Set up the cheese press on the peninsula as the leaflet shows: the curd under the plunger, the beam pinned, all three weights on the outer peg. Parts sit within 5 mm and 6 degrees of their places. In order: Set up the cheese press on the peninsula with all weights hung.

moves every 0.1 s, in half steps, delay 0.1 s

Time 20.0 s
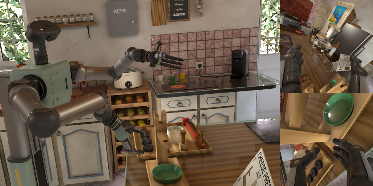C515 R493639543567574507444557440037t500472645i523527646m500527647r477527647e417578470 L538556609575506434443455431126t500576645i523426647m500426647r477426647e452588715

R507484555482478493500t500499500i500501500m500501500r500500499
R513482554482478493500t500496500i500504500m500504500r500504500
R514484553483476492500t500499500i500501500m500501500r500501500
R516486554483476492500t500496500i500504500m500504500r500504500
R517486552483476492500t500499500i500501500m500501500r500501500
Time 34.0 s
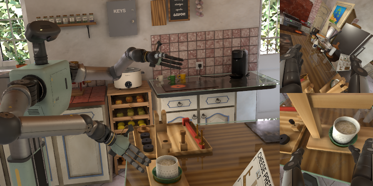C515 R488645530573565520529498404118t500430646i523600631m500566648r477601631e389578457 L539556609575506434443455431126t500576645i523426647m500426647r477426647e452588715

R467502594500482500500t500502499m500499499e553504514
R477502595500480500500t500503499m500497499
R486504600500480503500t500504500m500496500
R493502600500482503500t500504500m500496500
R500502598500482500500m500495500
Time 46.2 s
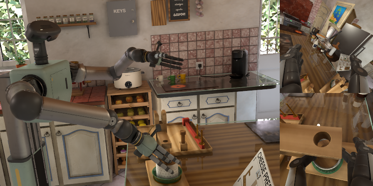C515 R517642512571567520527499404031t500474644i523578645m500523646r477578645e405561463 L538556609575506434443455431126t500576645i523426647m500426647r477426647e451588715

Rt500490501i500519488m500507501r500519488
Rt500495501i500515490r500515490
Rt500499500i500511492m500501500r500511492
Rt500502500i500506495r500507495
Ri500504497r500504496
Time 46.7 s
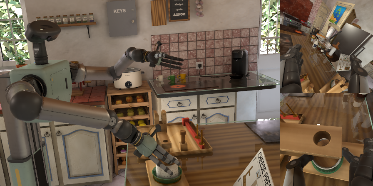C515 R517642512571567520527499404048t500465645i523599632m500531647r477599632e405561463 L538555609575506434443455431126t500576645i523426647m500426647r477426647e451588715

hold
Ri500501499r500501499
hold
R494496501
R478492495i500503497
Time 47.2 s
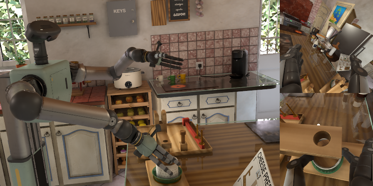C515 R517642512571567520527499404047t500467645i523600632m500531646r477602629e405561463 L538555609575506434443455431126t500576645i523426647m500426647r477426647e451588715

R457488493
R431482496499500502500i500504496
R417480510499500504500t500499500i500504496m500501500
R427484546499500507500
R446492580497502510500m500502500e525476510
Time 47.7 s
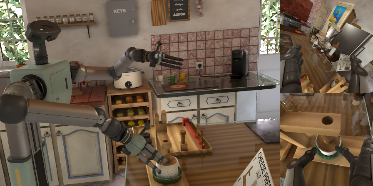C515 R502638513570569519527500404047t500467645i523600632m500532646r477602629e392562458 L538555609575506434443456431126t500576645i523426647m500426647r477426647e451588715

R460498597496502512500m500501500e562470525
R462498601496502512500t500499500m500501500e572464532
R462498601498500512500e581464543
R465496600498500512500t500498500m500501500e591458556
R471494600496502512500e600454571
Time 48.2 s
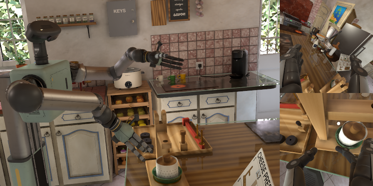C515 R491638539563576517526500403049t500466645i523600632m500533646r477602629e412552468 L539556609575506434443455431126t500576645i523426647m500426647r477426647e451587715

R478494600496502512500m500502500e602456587
R490492605497502510500e599458601
R503492605498502512500t500498500e588462607
R519488600497502513500
R535486590497502513500m500502500
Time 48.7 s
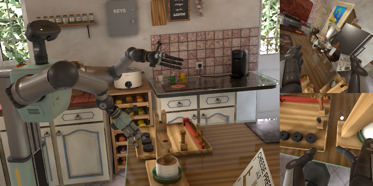C515 R489636567555583514525500403053t500464645i523600632m500534646r477602629e436541495 L539556609575506435443455431126t500576645i523426647m500426647r477426647e451588715

R557486572497502513500
R579486551497500513500t500498500
R593486529497500513500
R598486512498502512500m500501500
R601486502500502510500
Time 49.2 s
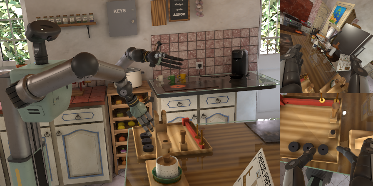C515 R509633582544589510523500403056t500462645i523600632m500536646r477602629e446541515 L539556610575506435443455431126t500576645i523426647m500426647r477426647e451588715

R603486493498500509500t500499500m500502500
R600488488498500509500
R594488486498502509500
R574492485498502506500
R551492487497502503500
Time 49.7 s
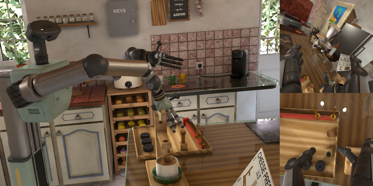C515 R536631581534594508522501402058t500461645i523600632m500537646r477602629e452546533 L539556610575506435443455431126t500576645i523426647m500426647r477426647e451587715

R523494490
hold
hold
hold
hold
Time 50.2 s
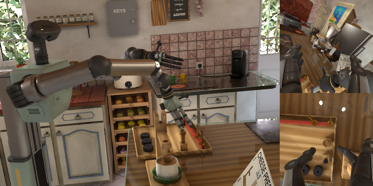C515 R541630579533594507522500402058t500461645i523600632m500538646r477602629e452547536 L538555609575506434443455431126t500576645i523426647m500426647r477426647e451587715

hold
R497500497
R495500496
hold
hold
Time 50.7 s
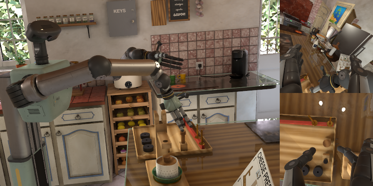C515 R541630579533594507521500402058t500461645i523600632m500538646r477602629e453547536 L538556610575506434443455431126t500576645i523426647m500426647r477426647e451588715

hold
hold
R498508499i500502498m500499500
R501518498t500502500i500503497
R506528499t500501500
R508536499t500506500i500502498m500491499r500498502
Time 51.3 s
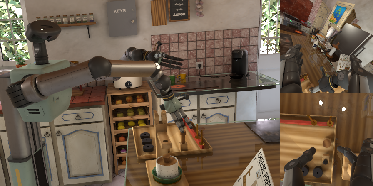C515 R542633579533594507521500402058t500462645i523599632m500537646r477602629e453550537 L538555609575506434443455431126t500576645i523426647m500426647r477426647e451588715

R507538501t500501500i500504497m500499500r500501500
R506534499t500504500m500497500
R503528500m500497500
R501520498t500509499i500499500m500486498r500498502
R498510499t500502500i500501499m500498500r500501499
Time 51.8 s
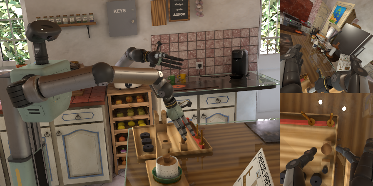C515 R544643580533594507522500402048t500466645i523602630m500531646r477602630e455556540 L538556609575506434443455431126t500576645i523426647m500426647r477426647e451587715

Rt500507499i500499501m500492499r500500499
Rt500498501i500502499m500505502r500502498
Rt500500501m500501501r500502498
Rt500503501m500498501
Rt500507500m500492500
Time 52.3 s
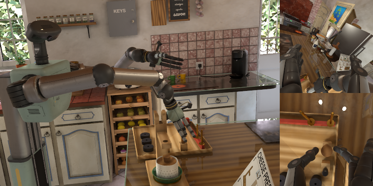C515 R544644580533594507521500402041t500469645i523602630m500528647r477600632e455556541 L538555609575506434443455431126t500576645i523426647m500426647r477426647e451587715

Rt500511500m500489500
Rt500511500m500495500
Rt500505500
Rt500507497i500500499m500486495r500501499
R497498497502500501500t500514493i500497502m500471487r500499501
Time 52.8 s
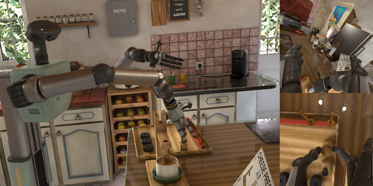C515 R544643580533594507521500402026t500478646i523601631m500522647r477600632e455556541 L538555609575506434443455431126t500576645i523426647m500426647r477426647e451588715

R497496497t500522490i500494505m500462480r500495504
R497480497t500522490i500494504r500494505
R496462499t500523490i500496503r500493505
R494448498i500497502r500494504
R494444498i500499501r500495503
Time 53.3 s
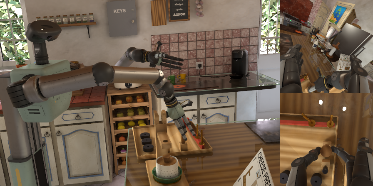C515 R544638580533594507521500402023t500478644i523590639m500519646r477592638e454553540 L539556609575506434443455431126t500576645i523426647m500426647r477426647e451588715

R497444497r500495503
R496454499r500494504
R496472499
hold
hold
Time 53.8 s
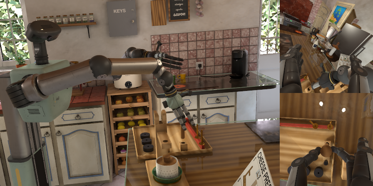C515 R544627580533594508522500402023t500478644i523589640m500519646r477585642e453547541 L538555610575506434443455431126t500576645i523426647m500426647r477426647e451588715

Rr500501499
hold
hold
R495498496i500499500r500498501
hold
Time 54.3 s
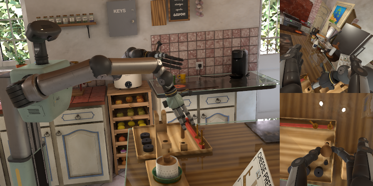C515 R544627580533594508521500402023t500478644i523589640m500519646r477585642e453547541 L538555609575506434443455431126t500576645i523426647m500426647r477426647e451588715

hold
Ri500496502r500498501
Ri500494503
hold
R493490489i500495503r500498501
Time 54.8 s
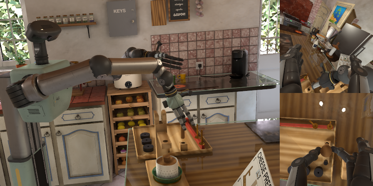C515 R544627580533594508521500402023t500478644i523583643m500519646r477582644e453547541 L538556609575506434443455431126t500576645i523426647m500426647r477426647e451588715

R489476473500502500500i500495502
R486458450501504498500
R481442431501506498500
R477434420500508500500
R477432420499508502500
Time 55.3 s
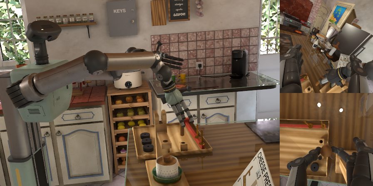C515 R541616566534594506517500401023t500478644i523578645m500519646r477581644e449539528 L538555609575506434443455431126t500576645i523426647m500426647r477426647e451588715

R477430420499508502500
R476432419502508501500
R473436419502508501500
R470438416500508500500
R464448414499508502500
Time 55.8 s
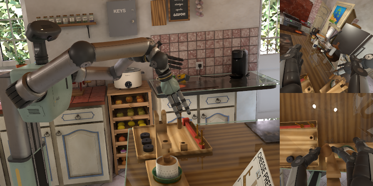C515 R535598544534594504510501400023t500478644i523578645m500519646r477581644e440528513 L538556610575506434443455431126t500576645i523426647m500426647r477426647e451588715

R454462411499508502500
R443480415500508500500
R436496417500510500500
R439506430500508500500
R453510449502504501500
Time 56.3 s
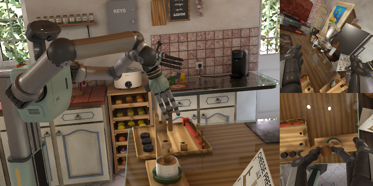C515 R521594521534594501502500400023t500478644i523578645m500519646r477581644e426526493 L538555609575506434443455431126t500576645i523426647m500426647r477426647e451588715

R471506472500504503500
R488502490499502502500
hold
hold
hold
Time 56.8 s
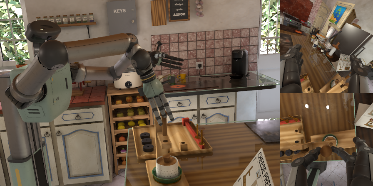C515 R517595518534594501500500400023t500478644i523578645m500519646r477581644e423526490 L539556609575506434443455431126t500576645i523426647m500426647r477426647e451588715

hold
R496502486
R497508475498500499500
R496512473
R495512481
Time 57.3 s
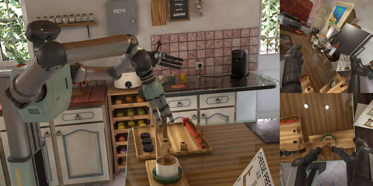C515 R517596514534594500500500400023t500478644i523578645m500519646r477581644e422527488 L538555609575506434443455431126t500576645i523426647m500426647r477426647e451588715

R496512489500500497500
R498512496
R497510500
R497508500
R497506500
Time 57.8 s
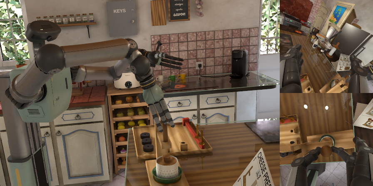C515 R517600512535594500500500400023t500478644i523578645m500519646r477581644e422529486 L538555609575506434443455431126t500576645i523426647m500426647r477426647e451588715

hold
hold
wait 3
R499498502
hold
hold
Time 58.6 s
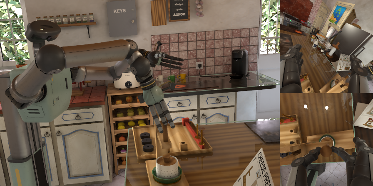C515 R517600512535594500500500400023t500478644i523578645m500519646r477581644e422529486 L538555609575506434443455431126t500576645i523426647m500426647r477426647e451588715

hold
R497514500
R497530500e507510501
R496540499
R497540500
R497540500
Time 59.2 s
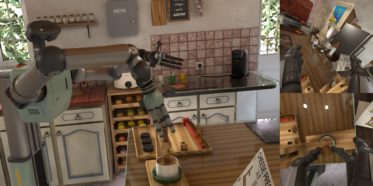C515 R517607512535594500500500400023t500478644i523578645m500519646r477581644e423532485 L538556609575506434443455431126t500576645i523426647m500426647r477426647e451588715

R496538499
R496528499
R497518500
R497508500
hold
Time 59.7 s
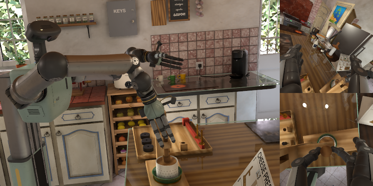C515 R517615512535594500500500400023t500478644i523578645m500519646r477581644e424536484 L538555609575506434443455431126t500576645i523426647m500426647r477426647e451588715

hold
R497500500t500515494m500469485r500499500
Rt500503502i500499501m500491498r500498501
Rt500476507i500497501m500518506r500496501
Rt500454503i500496502m500548503r500495502
Rt500451498m500550500
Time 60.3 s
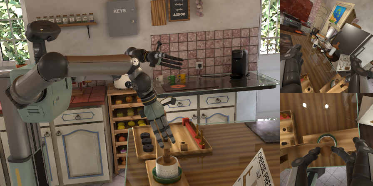C515 R517615512535594500500500400040t500468649i523576646m500526650r477577645e424536484 L538555609575506434443455431126t500576645i523426647m500426647r477426647e451588715

Rt500464494m500530497
Rm500517495
Rt500492497m500509497r500499500
Rt500496498
R494488498t500499500i500499500m500501499r500499500
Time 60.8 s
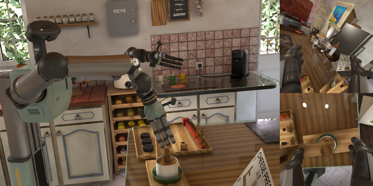C515 R517616512535594500500500400126t500426646i523574647m500572647r477574647e424536484 L538555609575506434443455431126t500576645i523426647m500426647r477426647e451588715

R487472497t500504502i500497501m500497501r500497501
R480458496502504501500t500503500i500497500m500498500r500497500
R477450494505512504500t500503501i500499501r500498501
R477450494506522505500t500509502i500496501m500496501r500496501
R479462494508528506500t500499498i500499499m500499499r500499499
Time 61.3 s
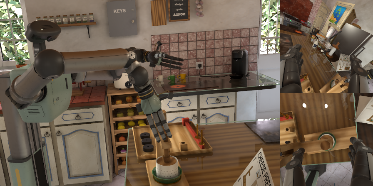C515 R513606511533594500494502400124t500429646i523572648m500571647r477571647e420531483 L538555609575506434443455431126t500576645i523426647m500426647r477426647e451588715

R485474493511532506500t500501498i500498499m500497499r500497499
R488482493511534506500t500500498i500498499m500497499r500498499
R488484493509536508500t500502499i500497499m500496499r500496499e507488513
R487486494509534508500t500503500i500496500m500496500r500496500e505480519
R488486496511534506500t500503500i500496500m500496500r500495500e505482517
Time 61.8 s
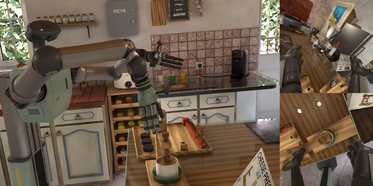C515 R510600509527596499463510408114t500433645i523566647m500565646r477565647e420528485 L539555609575506434443455431126t500576645i523426647m500426647r477426647e451588715

R488488496511534506500t500503500i500496500m500497500e506488515
R491488495511534506500t500503500i500496500m500496500r500496500e507492513
R491490495511534506500i500496500r500497500e509492515
R491490495509534508500t500503500i500496500m500496500r500496500e507492513
R490488497509534508500e508494512
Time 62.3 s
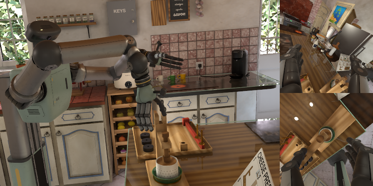C515 R507597508522598501435515426105t500437645i523560647m500560646r477560647e420525487 L538555609575506434443455431126t500576645i523426647m500426647r477426647e451588715

R488488498512534507500t500503499i500496500m500496500r500496500e507494511
R488490498511534506500t500503499e504494511
R488490498511534506500t500503500i500496500m500496500r500496500e504492511
R489490501511534506500t500504500i500497500e504488514
R489488501511534506500t500504500i500496500m500496500r500496500e506490512
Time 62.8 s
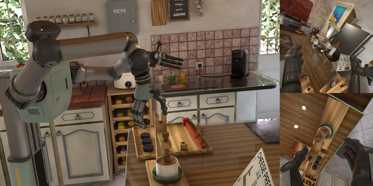C515 R505595508516599505413517453096t500441645i523555647m500555646r477555646e419522489 L538555609575506434443455431126t500576645i523426647m500426647r477426647e451588715

R489488501509534508500t500504500e507498508
R489490501511534506500t500504500i500496500m500496500r500496500e508500506
R490492502511532506500t500504500e502496507
R489490501511534506500t500504500i500496500m500496500r500496500e502494507
R487490503512534507500t500504500
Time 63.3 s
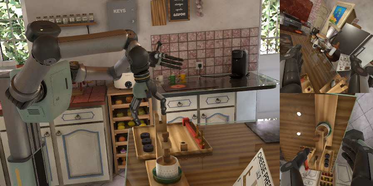C515 R503592508513599510402514485087t500446645i523551647m500550646r477550646e418521490 L538556609575506434443455431126t500576645i523426647m500426647r477426647e451588715

R487490503512534507500t500504500i500496500m500496500r500496500
R489490504509534508500t500504500e502496504
R489490504509534508500t500504500i500496500m500496500r500496500e498492506
R488490506511534506500t500504500
R488490506511534506500i500496500m500496500r500496500
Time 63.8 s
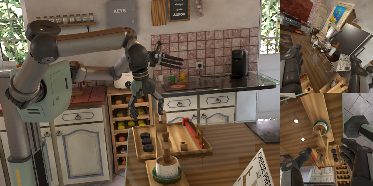C515 R500590509511598516402507519077t500451645i523546647m500545646r477545646e417521488 L538556609575506434443455431126t500576645i523426647m500426647r477426647e451588715

R488490506511532506500t500503500e498498499
R489492504509528505500t500504500i500497500m500497500r500497500e494494501
R492494504506520505500e499498502
R495494503505514504500t500504500i500498500
Rt500504500i500497500m500497500r500497500
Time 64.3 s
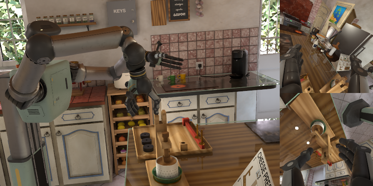C515 R498588511510597521410500543069t500455645i523542647m500542646r477542646e415520487 L538555609575506434443455431126t500576645i523426647m500426647r477426647e451588715

Rt500501500i500499500m500499500r500499500
Rt500501500
Rm500501500
B501501503
B503505513
B506511527
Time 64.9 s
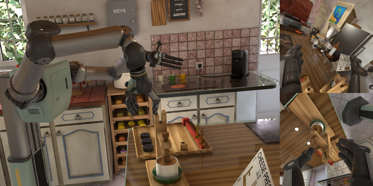C515 R499588512510597522410500544066t500457645i523541647m500541646r477540646e417520489 L538555610576506435444456430126t500576645i523426647m500426647r477426647e450588718

L501500508500500500500 B508517541
B511523552
B513527563
B514530569
B514531573
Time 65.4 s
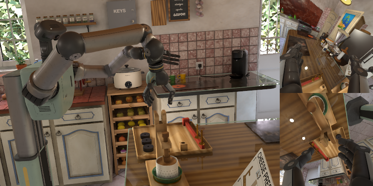C515 R521588550506597523403500526066t500457645i523541647m500541646r477540646e447520515 L541556654587507451458456421126t500576645i523426647m500426647r477426647e432587745

L493496499 B514531573
B513529570
B512527565
B511524556
B509519545
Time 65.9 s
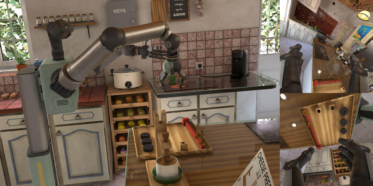C515 R538588609500597524400500500066t500457645i523541647m500541646r477540646e475520553 L530556715596506474480456413126t500576645i523426647m500426647r477426647e403587773

B507514534
B504507518
hold
hold
hold
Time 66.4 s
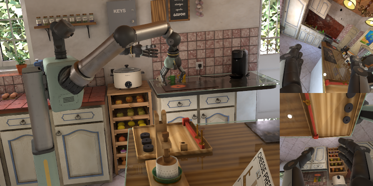C515 R540588628498597524400500492066t500457645i523541647m500541646r477540646e480520564 L523556733598506482487456411126t500576645i523426647m500426647r477426647e394587779

hold
hold
hold
hold
hold
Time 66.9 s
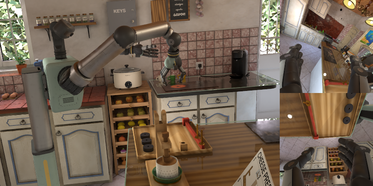C515 R540588628498597524400500492066t500457645i523541647m500541646r477540646e480520564 L523556733598506483487456411126t500576645i523426647m500426647r477426647e394587779

hold
R504516498t500501500m500499500
R513536503t500502500i500498500m500498500r500498500
R523560503i500499500m500499500r500499500
R530574504t500508499i500496500m500496500r500496500
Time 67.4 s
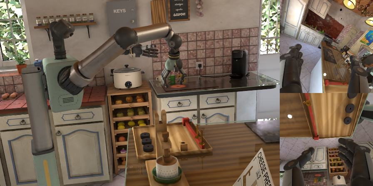C515 R542593628498597524400500492064t500458645i523540647m500540646r477540646e483524565 L523555732598506483487456411126t500576645i523426647m500426647r477426647e394587779

R533584504t500503500i500497500m500497500r500497500
R535584505t500504500
R535586505t500511499i500493500m500494500r500494500
R535584505t500503500i500497500m500497500r500497500e533558526
R532584505501500498500t500502500m500499500r500499500
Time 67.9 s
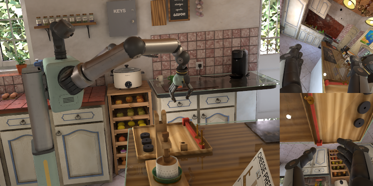C515 R552617630497597524400499492051t500466644i523535647m500535646r477535646e492537570 L523555732598506483487456411126t500576645i523426647m500426647r477426647e394587779

R533586504t500505500i500496500m500496500r500496500
R535584505t500501500i500498500m500499500r500499500
R532576505i500496500m500496500r500496500
R520560504t500503500m500498500r500498500
R513540500t500500501m500499500r500499500
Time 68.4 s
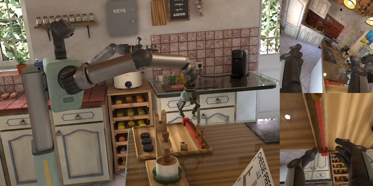C515 R562640631497597524400499492046t500469645i523531647m500532646r477532647e497551579 L523556732598506483487456411126t500576645i523426647m500426647r477426647e394587779

R506518499m500498500r500499500
Rt500499500r500499500
Rt500499500m500499500
hold
hold
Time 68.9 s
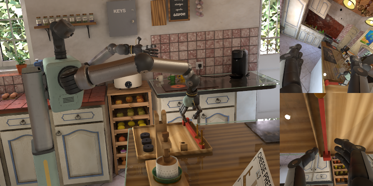C515 R563644631498597524400500492044t500469645i523530647m500530646r477530647e498553580 L523555732598506483487456411126t500576645i523426647m500426647r477426647e394587779

hold
R497498500
hold
R497498500
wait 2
R497512500t500501500i500499500m500499500r500498500
R500526503t500502500i500498500
